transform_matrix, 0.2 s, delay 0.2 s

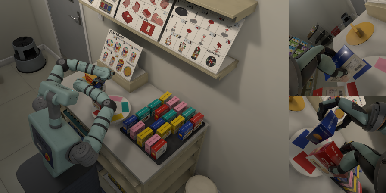R 436 172 205, 0 -20 -98, 100 -2 0, 41, tips 12 12 104, 18 65 105, 4 65 106. L 512 272 206, -1 0 -100, 29 -96 -1, 40, tips 14 -12 105, 17 -66 105, 4 -65 105. Base. Camera -182 -945 1417, 50 52 -69, 73 -69 1
right matrix: 0.023 1.000 -0.004 0.436 0.979 -0.023 -0.204 0.172 -0.204 0.001 -0.979 0.205; gripper: 0.041; thumb: 0.012 0.012 0.104; index: 0.018 0.065 0.105; middle: 0.004 0.065 0.106
left matrix: 0.956 0.292 -0.007 0.512 0.292 -0.956 0.005 0.272 -0.005 -0.007 -1.000 0.206; gripper: 0.040; thumb: 0.014 -0.012 0.105; index: 0.017 -0.066 0.105; middle: 0.004 -0.065 0.105
base: 0.000 0.000 0.000

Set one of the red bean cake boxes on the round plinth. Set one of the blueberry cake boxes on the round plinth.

right matrix: 0.023 1.000 -0.004 0.435 0.978 -0.024 -0.208 0.177 -0.208 0.001 -0.978 0.205; gripper: 0.026; thumb: 0.013 0.025 0.103; index: 0.017 0.056 0.104; middle: 0.003 0.060 0.104
left matrix: 0.956 0.292 -0.006 0.511 0.292 -0.956 0.002 0.277 -0.005 -0.004 -1.000 0.205; gripper: 0.025; thumb: 0.013 -0.028 0.103; index: 0.018 -0.056 0.104; middle: 0.004 -0.060 0.104
